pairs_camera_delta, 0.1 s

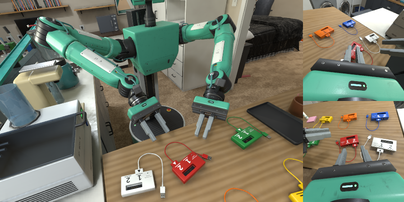R 27 109 510, 54 79 -27, -81 42 -41, 46. L 158 103 479, -43 82 -37, -85 -23 47, 14. Camera 483, -9 -81 -59

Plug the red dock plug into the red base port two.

R: position x=-1 y=-1 z=+1 | L: position x=+0 y=+2 z=+0
